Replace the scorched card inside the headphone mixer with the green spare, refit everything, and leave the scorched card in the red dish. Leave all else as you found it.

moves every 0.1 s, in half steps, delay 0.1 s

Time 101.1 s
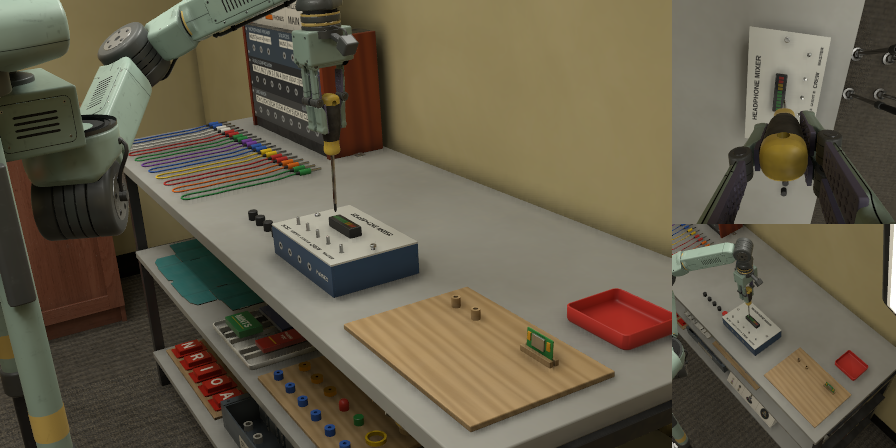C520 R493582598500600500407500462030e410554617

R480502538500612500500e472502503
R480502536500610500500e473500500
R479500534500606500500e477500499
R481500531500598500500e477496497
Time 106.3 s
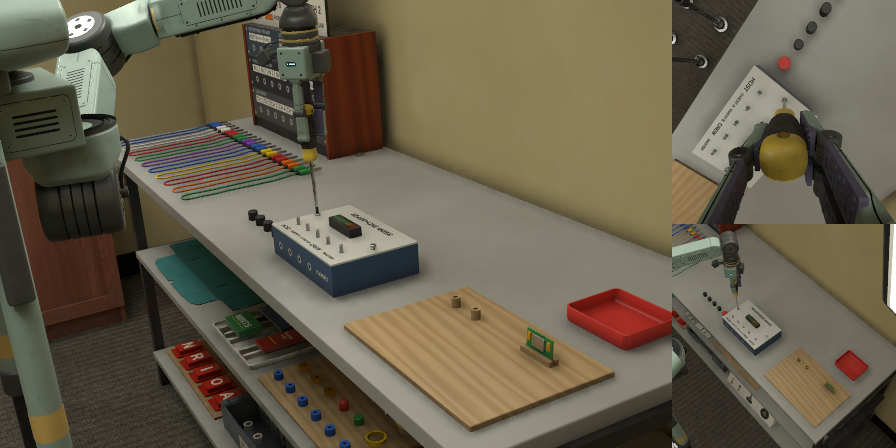C520 R484591618500600500539500592030e396548613

R500496502501592498500
R500500500501610498500
R500500500500616500500
R502500500500616502500
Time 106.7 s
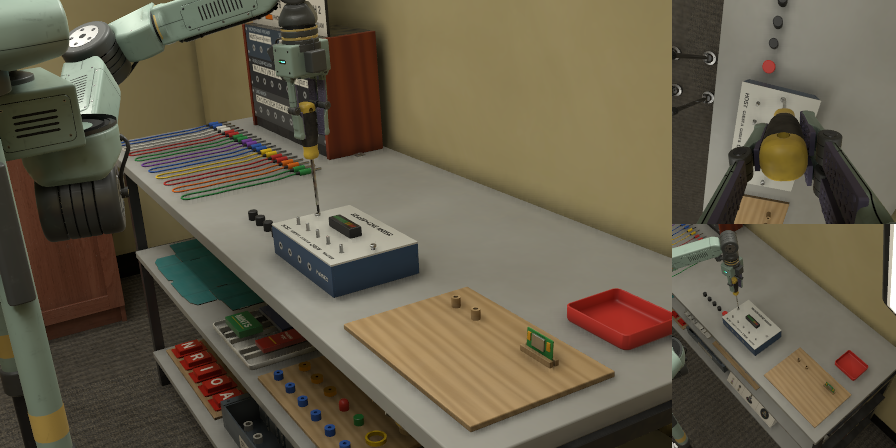C520 R484590618501600500583499556030e397553616

R502500501500614500500e507512504
R500500502500616500500e502500500
R500498500500616500500e500496498
R502500500500616500500e502502501
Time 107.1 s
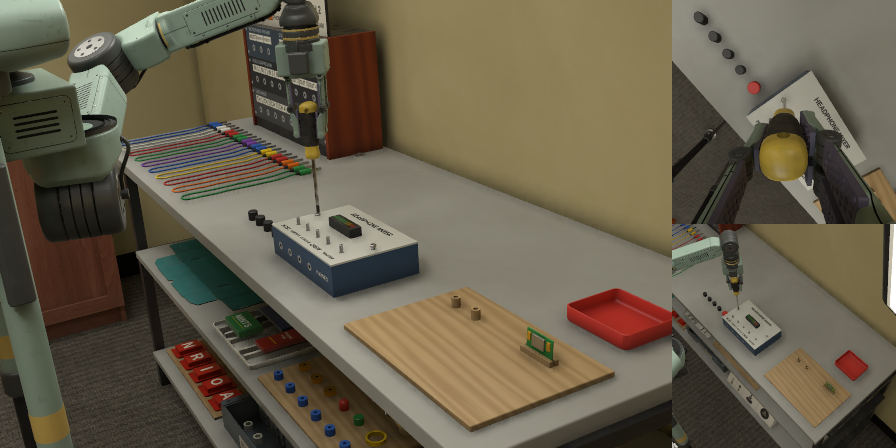C520 R484590618500600500593500464030e399557618

R502500500500614500500e502498500
R502500500500616500500e502502501
R502500500500614498500e500498500
R502500500500616498500e500502500
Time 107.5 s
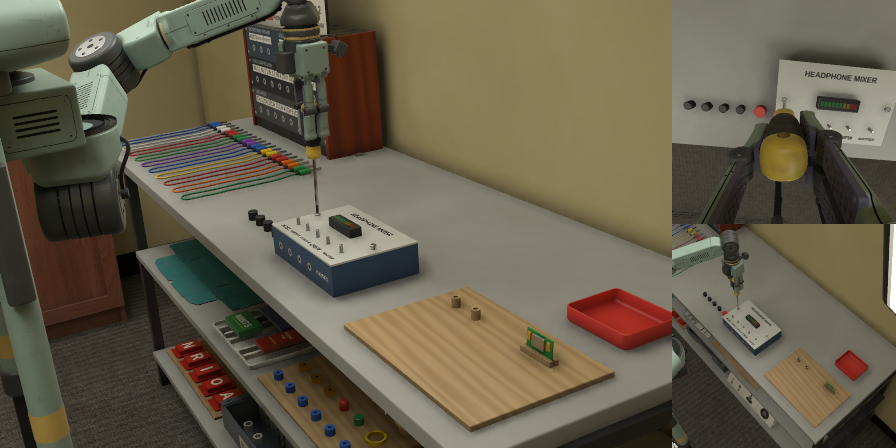C520 R485590618500600500534500406030e399557618

R500500498500614500500e500498498
R500500498500616500500e502502501
R500498498500618500500e502498500
R500500498500616500500e502500500
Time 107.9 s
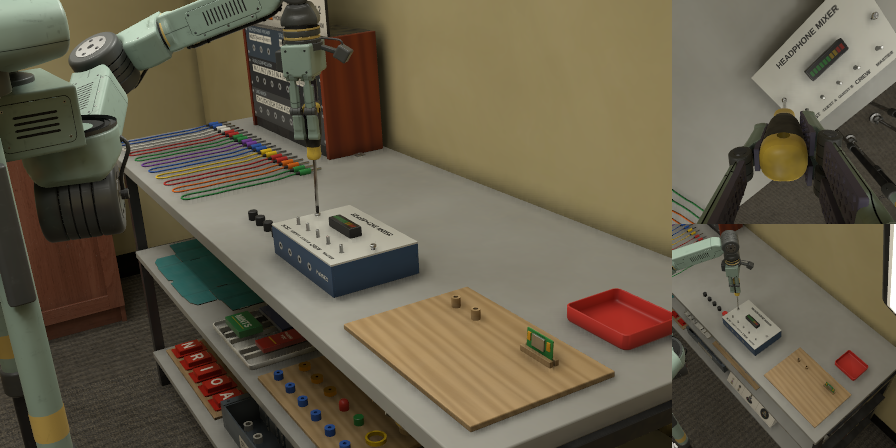C520 R485590618500600500451500413030e399557618

R500500498500616500500e500496498
R500500498500612500500e498500500
R500500500500616500500e498500500
R500500500500614500500e500500500
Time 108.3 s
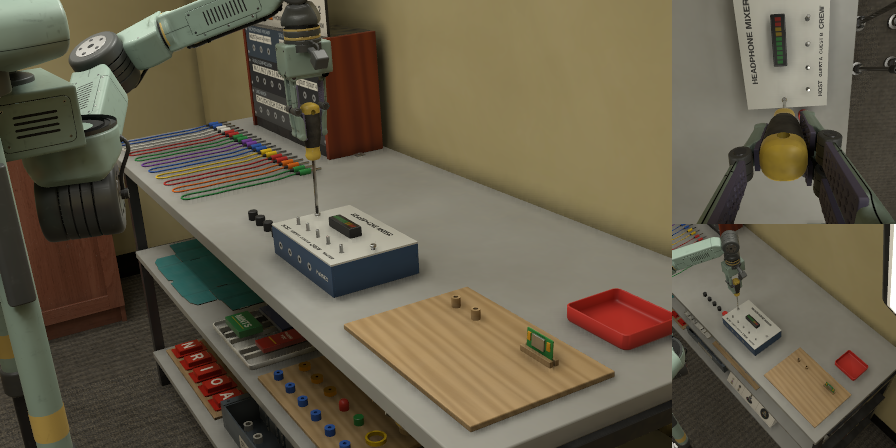C520 R485590618500600500402500480030e399557618

R500500500500608500500e498502500
R498504499500570500500e495494497
R498508500500518500500
R500506500500454500500e491476490
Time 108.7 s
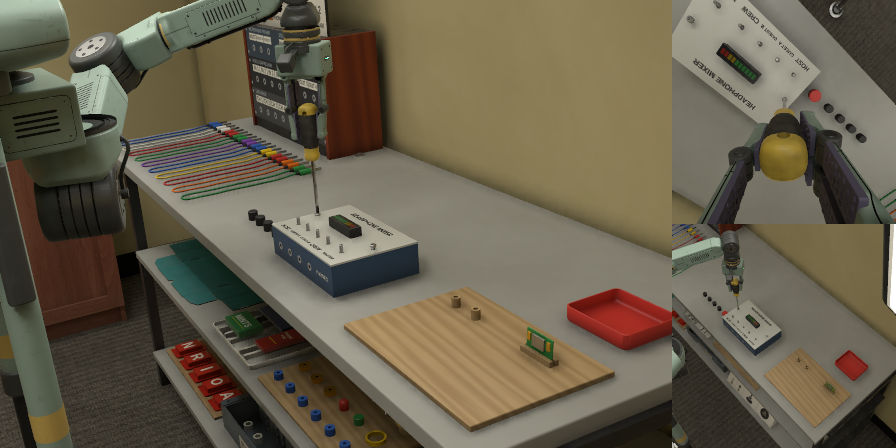C520 R484591618500600500409500541030e398556618

R502504501500408500500e493476489
R502504501500388500500
R502504501500384500500
R500504502500382500500e496486493
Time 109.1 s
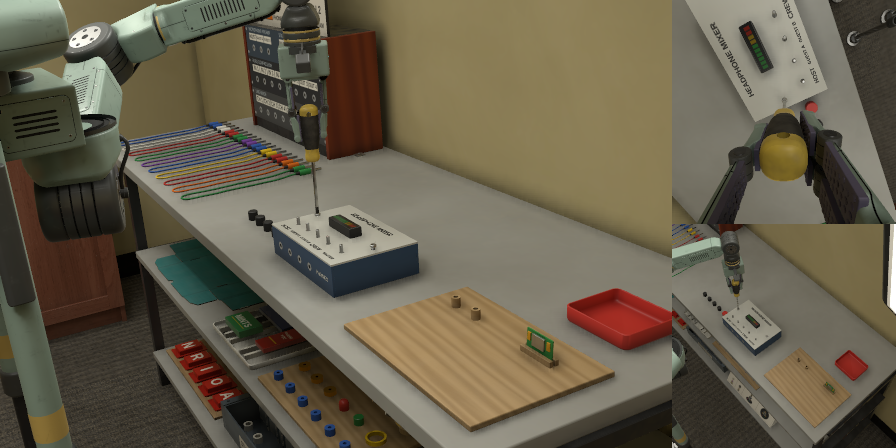C520 R485591618500600500401500487030e397552616

R500504502500382500500e498500500
R500504502500382500500e500504502
R500504502500384500500e498496499
R500504502500384500500e498498499
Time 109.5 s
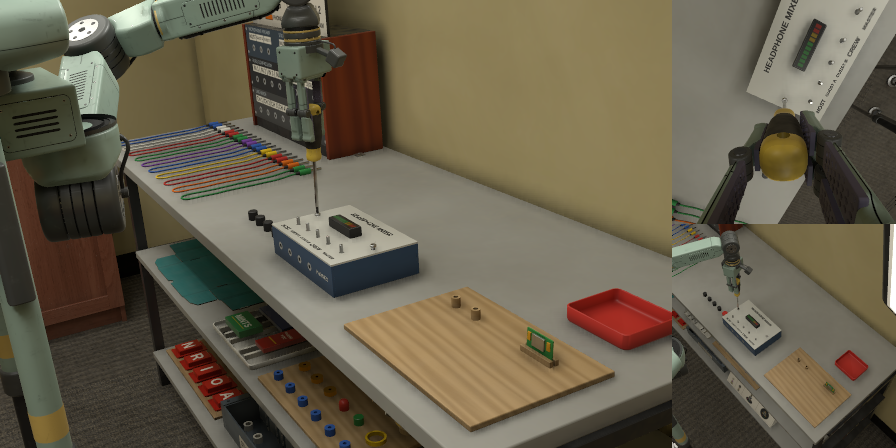C520 R485591618500600500446500416030e397550614

R500504502500382500500e499504502
R499504502500382500500e498500499
R498504500500382500500e497506503
R498504500500382500500e496502501
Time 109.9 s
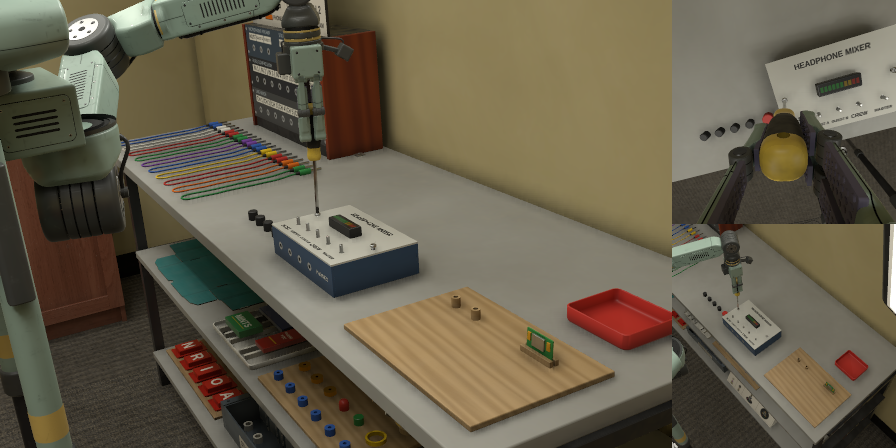C520 R485591618500600500539500408030e396549614

R500504500500380500500e499504502
R500504500500384500500e499506502
R500504500500384500500e496502501
R500504500500382500500e496504501
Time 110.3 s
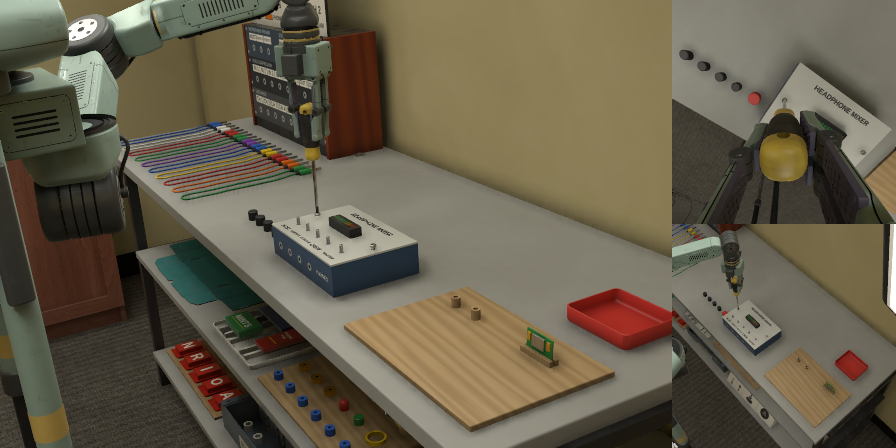C520 R484591618500600500596500471030e396549614

R500504498500384500500e494500499
R500504498502382500500e496504501
R500504498502380500500e493494496
R500504500500384498500e494488493
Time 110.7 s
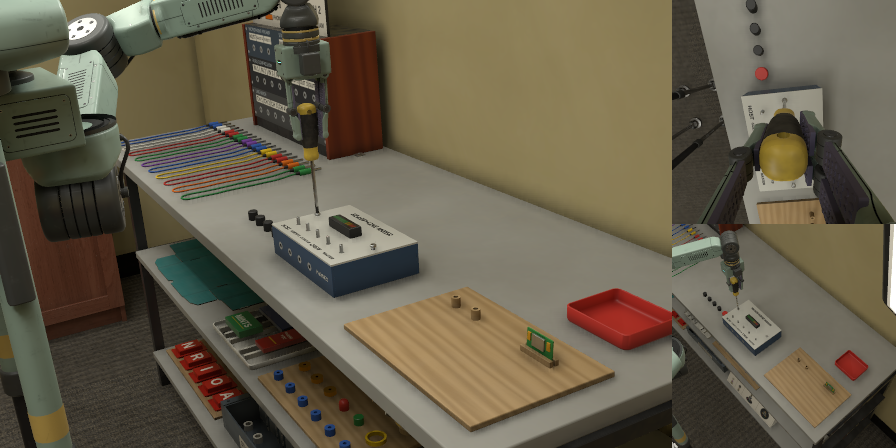C520 R484591618499600501584500554030e396549614

R500504500500390498500e495492495
R502504500500430500500
R502504501500474500500
hold
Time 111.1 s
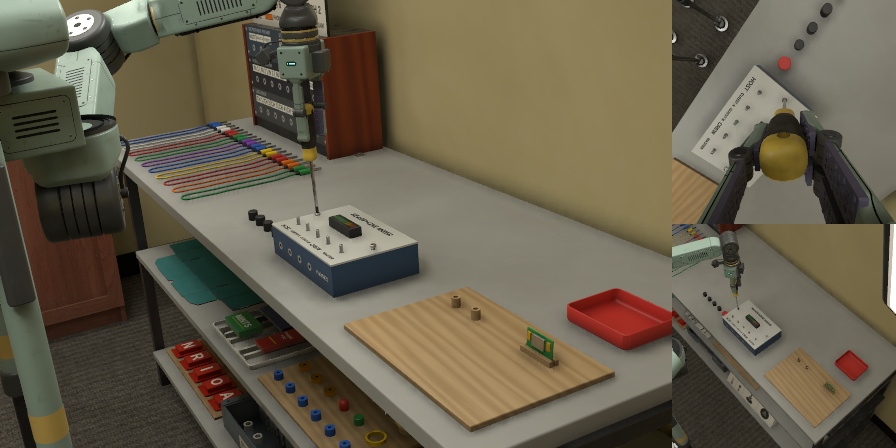C520 R484591618499600500536500593030e396547613

hold
R500498500501506498500
R500494500501518498500
R500494502500556500500
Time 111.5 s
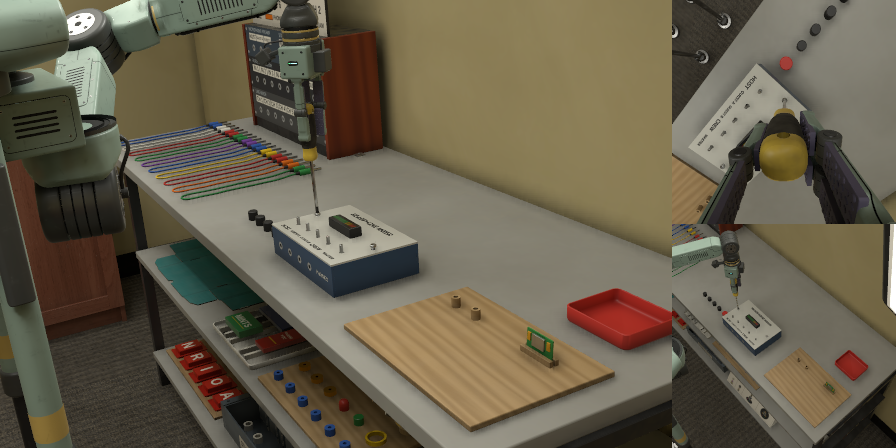C520 R484590618500600500538500592030e396547613

R500496502500594500500e509540522
R500500502500612500500
R500500502500616500500
R502500500500616500500e509526510
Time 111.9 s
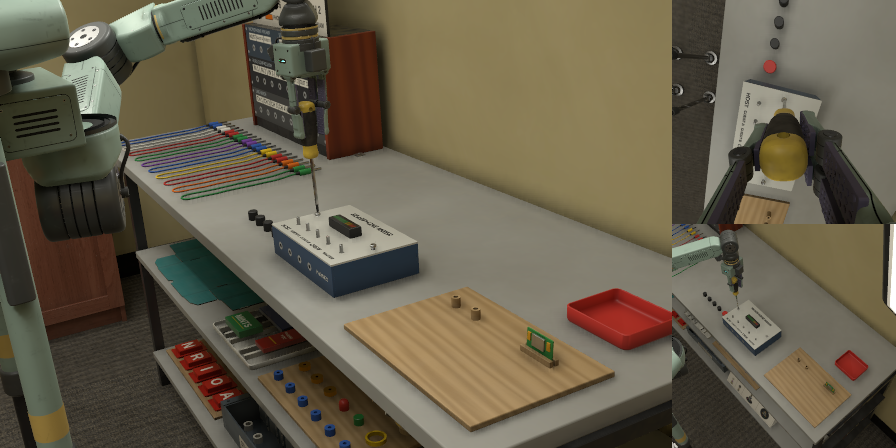C520 R484590618500600500588500547030e398556617

R502500500500614500500e505510503
R502500501500616500500e502504501
R502498501500614500500e500500500
R502500500500616498500e500498500
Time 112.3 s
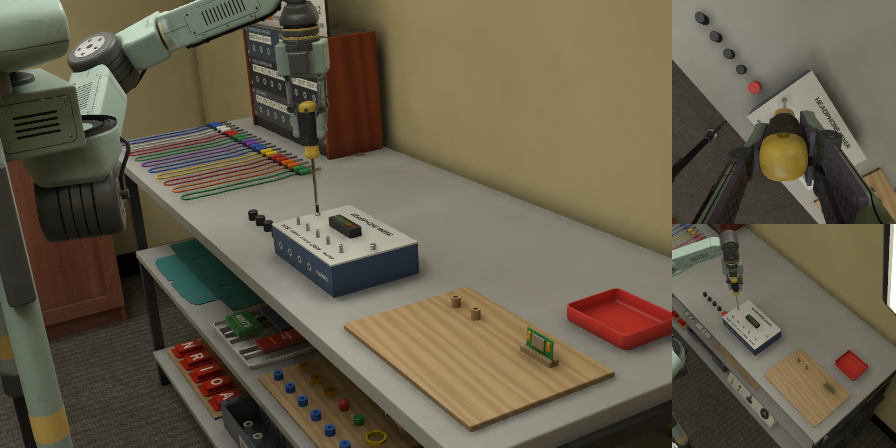C520 R484590618500600500597500474030e399557618

R502500500500616498500e500500500
R500500500500614500500e502500500
R500500500500614500500e502500500
R501500498500614500500e502498500
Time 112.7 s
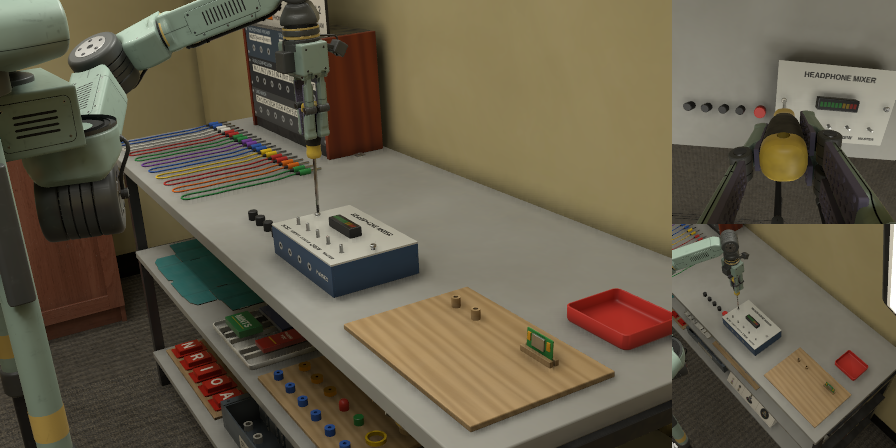C520 R485590618500600500543500410030e399557618

R501498498500616500500e504500501
R501498498500614500500e500500500
R500500498500614498500e498500500
R500500498500614498500e498500500
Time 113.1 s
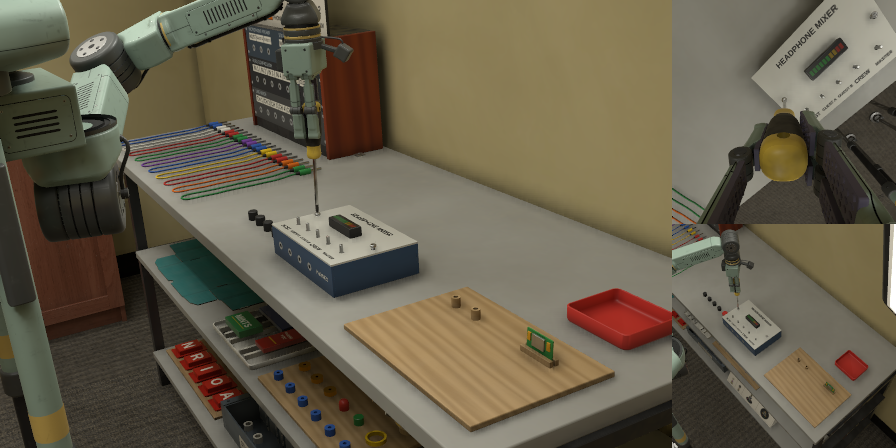C520 R485590618500600500451500413030e399557618

R500500500500614500500e500500500
R500500500500616500500e502500500
R500500498500614500500e500500500
R498498499500616500500e498500500
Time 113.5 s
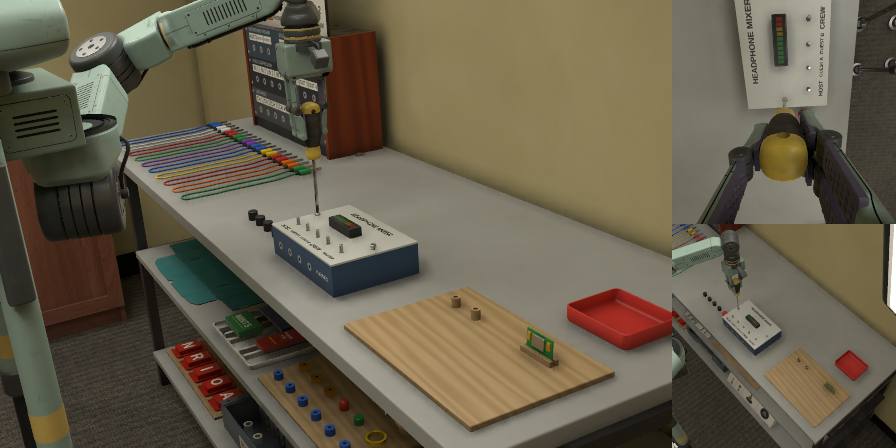C520 R485590618500600500402500480030e399557618

R498500499500608500500e498498499
R500506500500568500500
R500508500500516500500
R500506500500456500500
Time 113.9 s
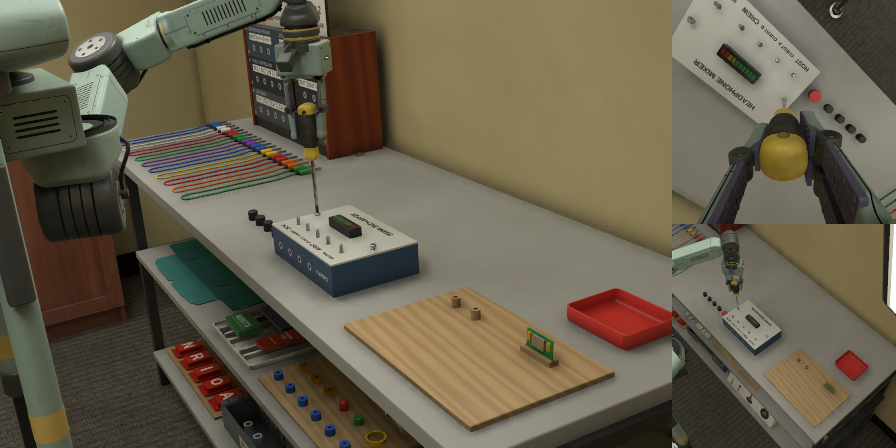C520 R484591618500600500409500541030e399558618

R500504500500408500500
R502504501500388500500
R502504501500380502500e492468485
R500504502500380500500
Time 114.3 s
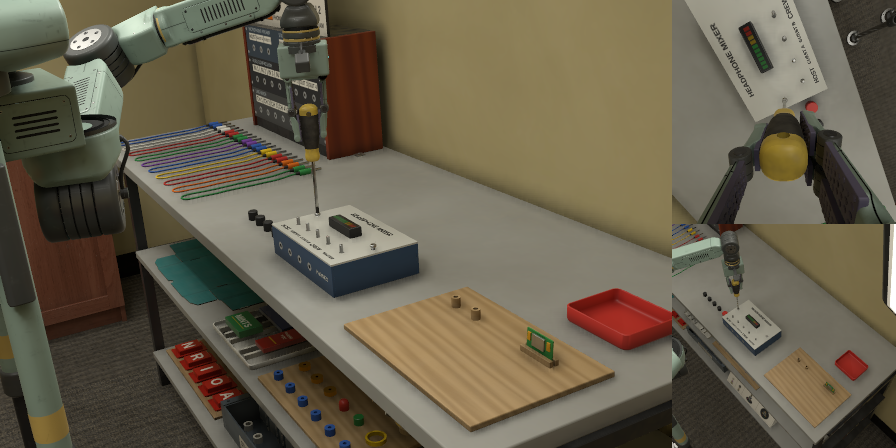C520 R485591618500600500403500476030e397551615

R500504502500384500500e495490495
R500504502500382500500e500504502
R500504502500382500500e500502500
R500504502500384500500e498498499
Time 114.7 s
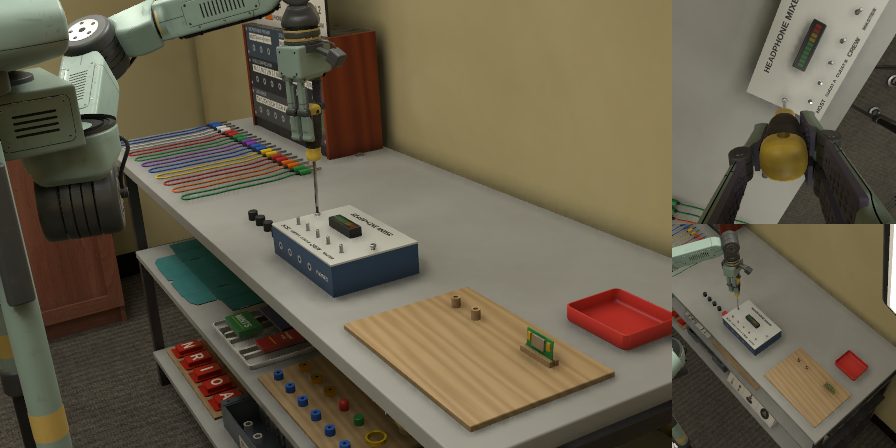C520 R485591618500600500456500410030e397549614

R500504502500384500500e496498499
R499504502500382500500e497504503
R498504500500384500500e496498499
R498504500500382500500e496504501
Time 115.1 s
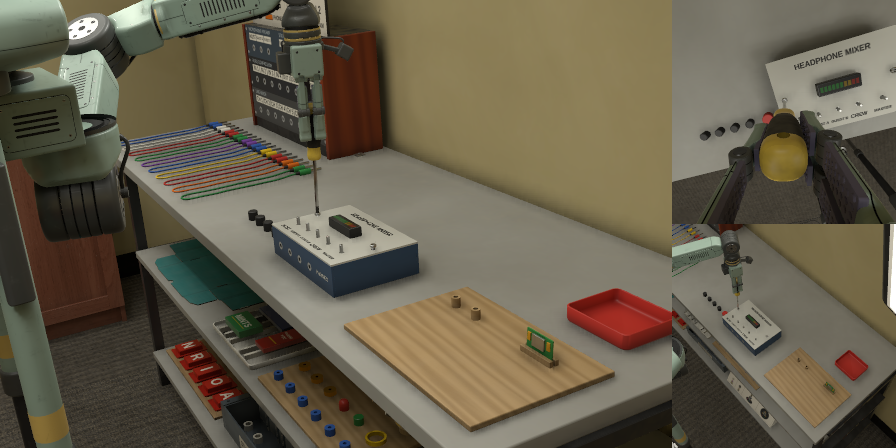C520 R485590618500600500539500408030e397549614

R498504500500380500500e496504501
R500504500500384500500e496502501
R500504500500384500500e496504501
R500504500500382500500e496500499
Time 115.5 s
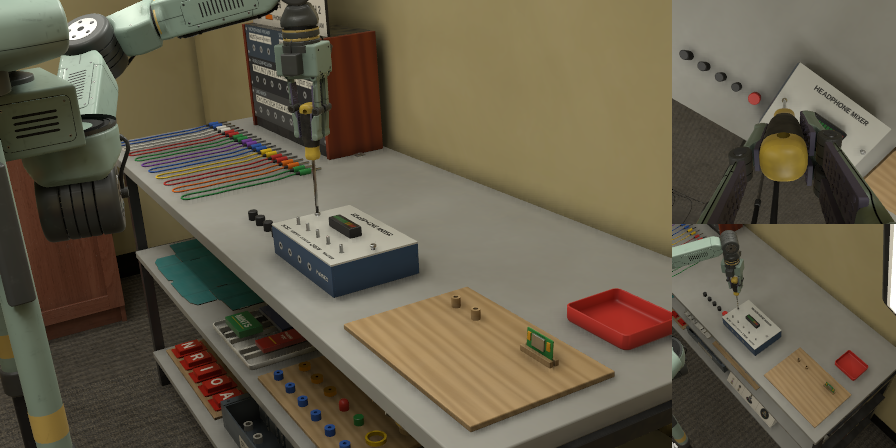C520 R484590618500600500592500461030e396549614

R500504500500380500500e497506503
R500504498502384500500e494500499
R500504498502382500500e492490494
R500504500500382498500e493496497
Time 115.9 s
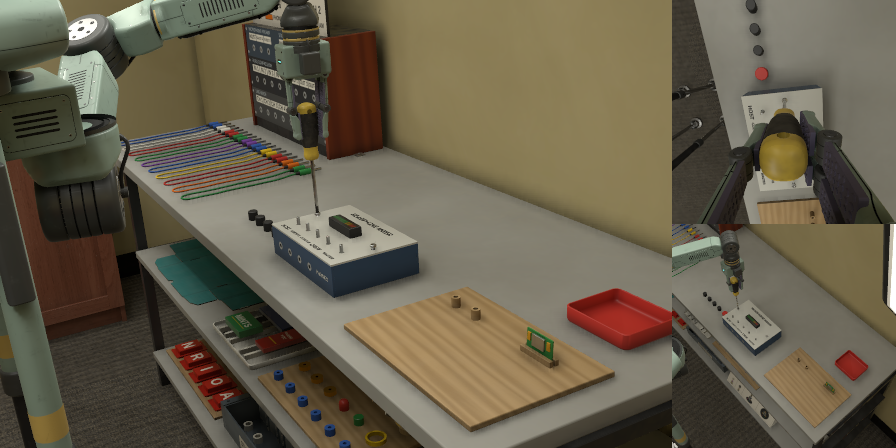C520 R484590618499600500584500554030e396548614

R500502500500390498500e495496497
R500498500500436500500
R502494500502492500500
R500494502502552500500
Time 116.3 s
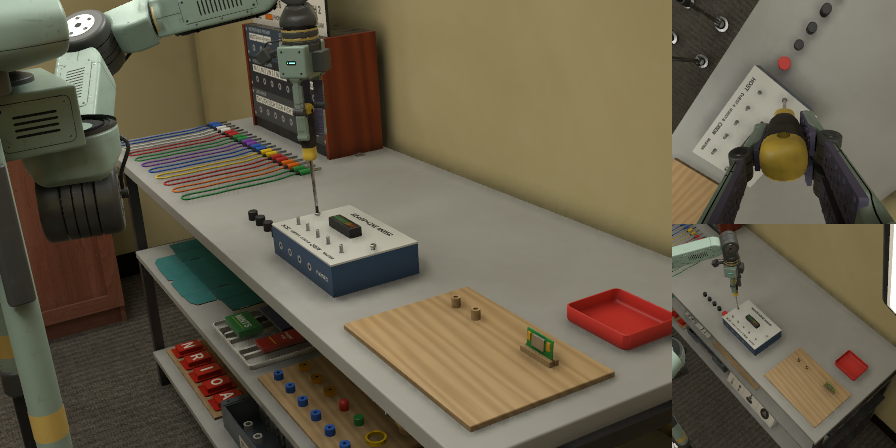C520 R484590618500600500539500592030e396547613

R500496502500594498500
R500500502500612500500
R500500502500612500500e510530514
R502500500500614500500
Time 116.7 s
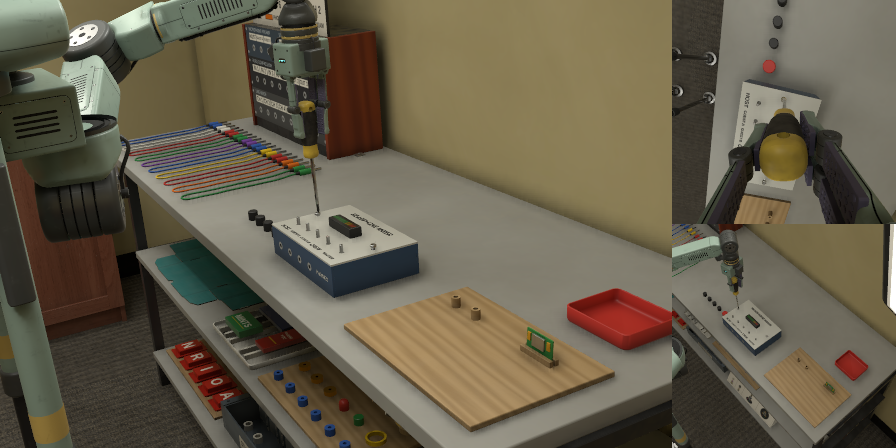C520 R484590618500600500589500546030e397554617

R502500501500614500500
R502500501500612500500e505508505
R502500500500614500500e500492498
R500498498502616500500e498496499
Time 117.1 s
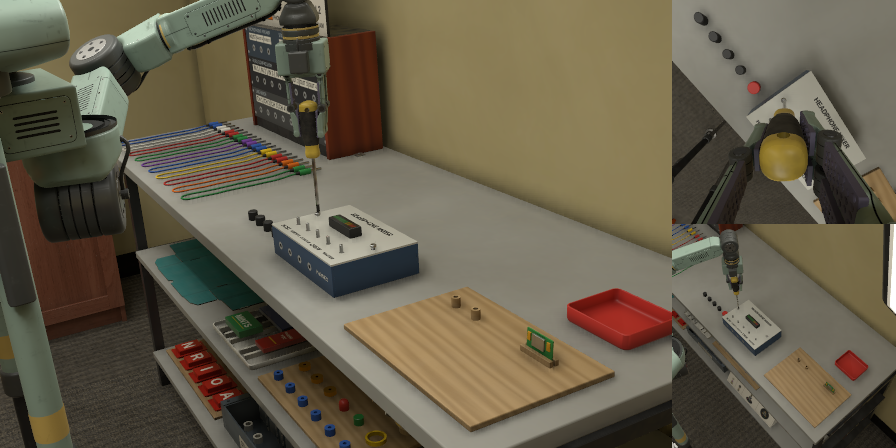C520 R484590619500600500597500475030e399558618

R500500500500614500500e500500500
R502500500500614500500e502498500
R502500500500614500500e502498500
R501500498500614500500e502500500
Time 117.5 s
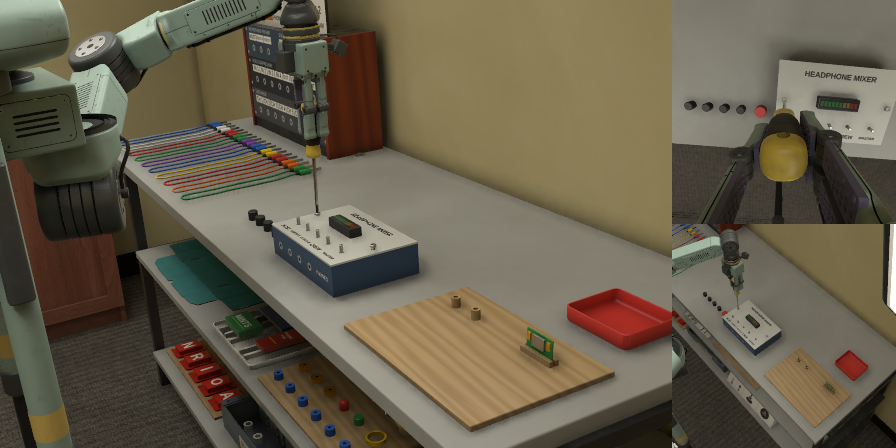C520 R485590618500600500543500410030e399557618

R502500500500616500500e502500500
R500498498500618500500e500500500
R500498498500614500500e500500500
R500500498498612500500e500500500
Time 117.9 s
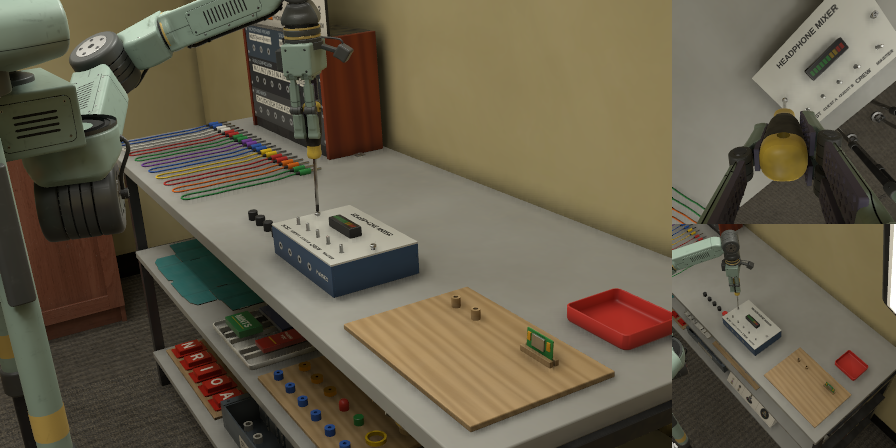C520 R485590618500600500459500409030e399557618

R500500500498612500500e500500500
R500500500500616500500e498500500
R500500498500616498500e498500500
R498500499500616500500e498498499
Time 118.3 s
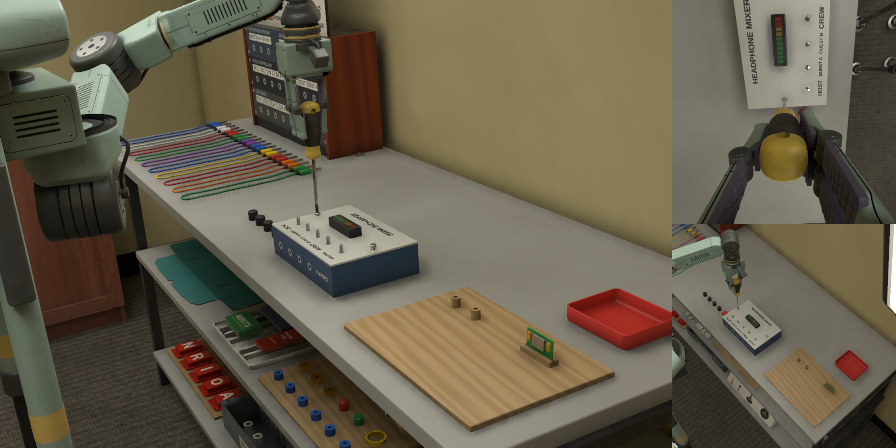C520 R485590618500600500402500481030e399557618

R498500499500606500500e498498499
R500504500500566500500
R500508500500522500500
hold
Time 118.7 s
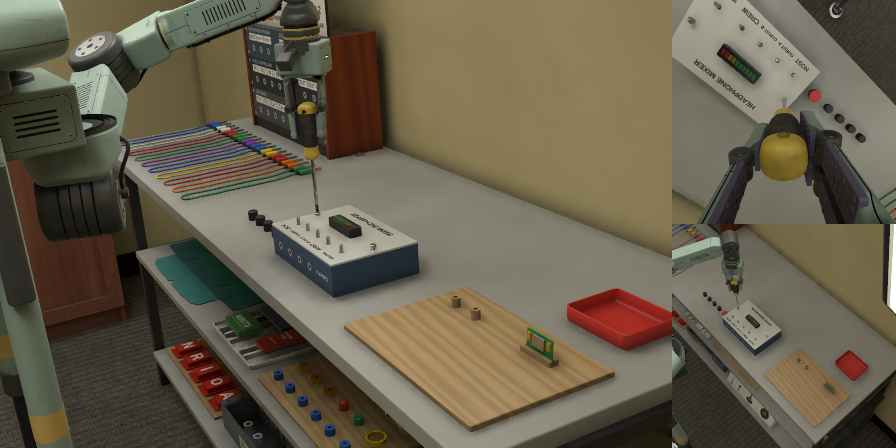C520 R484590618500600500408500540030e399557618

hold
R500504502500452500500
R502504501500404500500
R502504501500386500500e487458480
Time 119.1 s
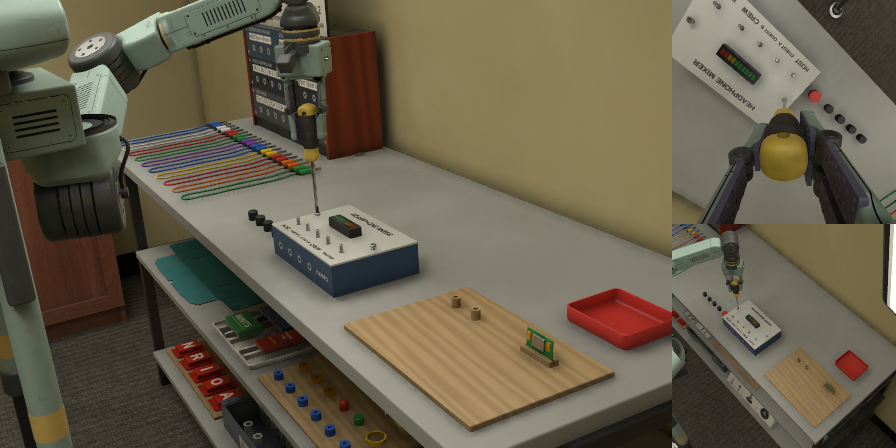C520 R484590618500600500402500519030e398555617

R502504501500384500500
R500504502500382500500e494482491
R500504502500380500500e497496497
R500504502500384500500e500502500
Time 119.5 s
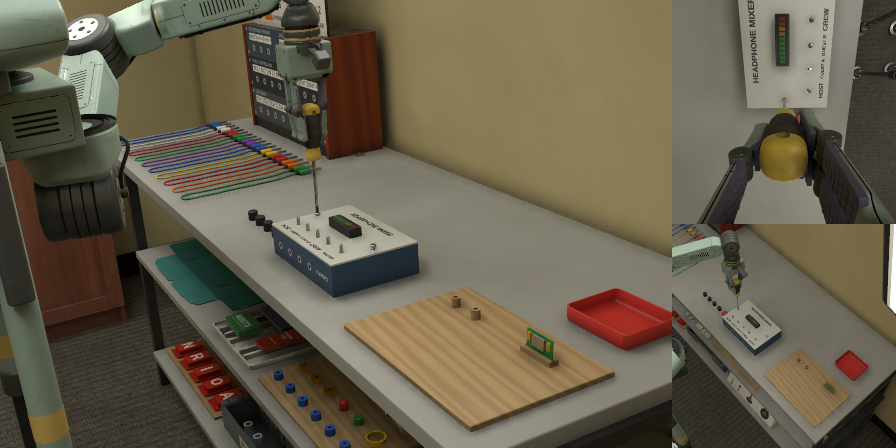C520 R485590618500600500422500437030e397549614

R500504502500382500500e500504502
R500504502500382500500e498500500
R500504502500382500500e499506502
R498504500500384500500e496502501
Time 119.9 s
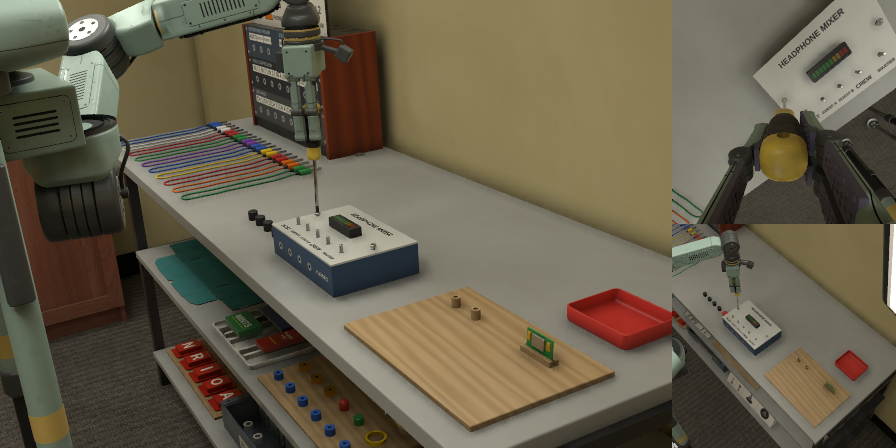C520 R485590618500600500487500401030e397549614

R498504500500384500500e497504503
R498504500500380500500e495496497
R500504500500382500500e498500499
R500504500500382500500e496502501
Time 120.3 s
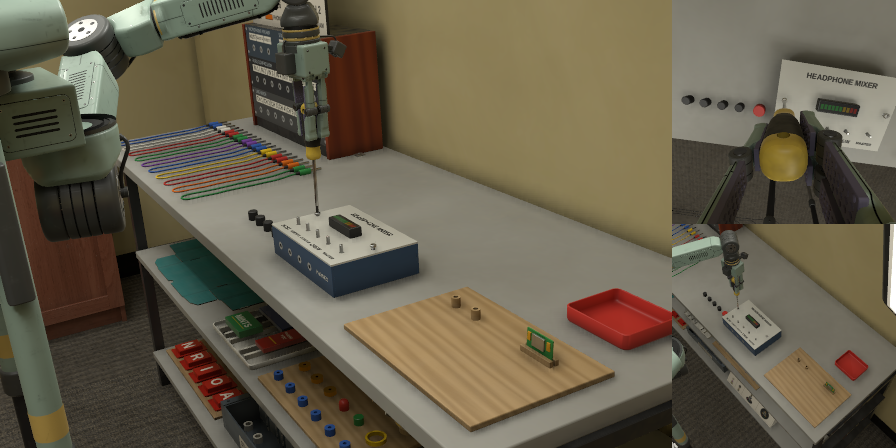C520 R484590618500600500574500433030e396549614

R500504500500382500500e496500501
R498504500500382498500e496504501
R500504498500382498500e494500499
R500504498500382500500e497506503
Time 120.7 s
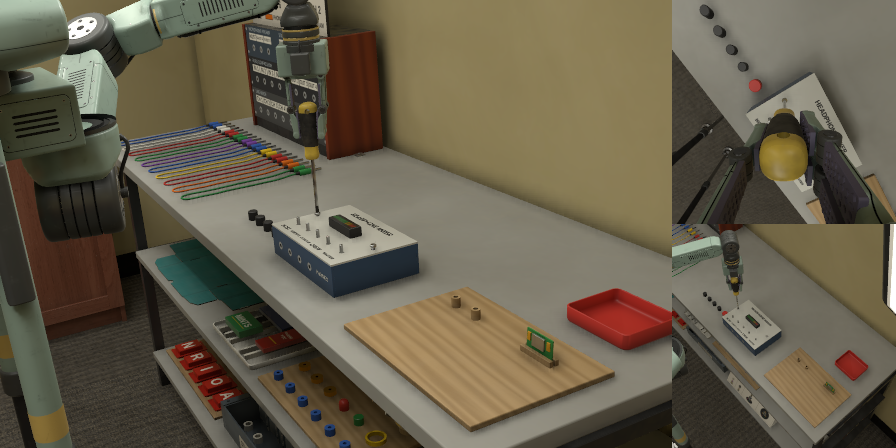C520 R484590618500600500600500503030e396549614

R500504498500382500500e497494497
R500504500500384500500e496500499
R500502500500390500500
R502498500500436500500e497490495
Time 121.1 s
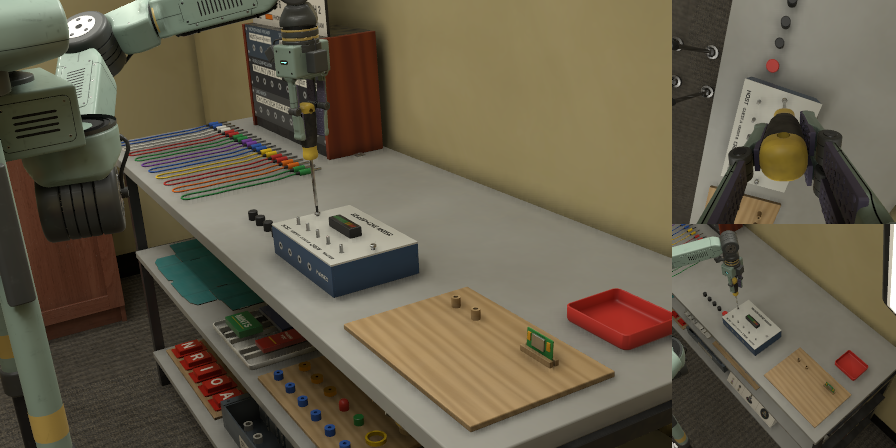C520 R484590618500600500554500584030e396547613

R500494500500490500500
R500494502501552498500
R500496502500594498500
R500498502500612500500
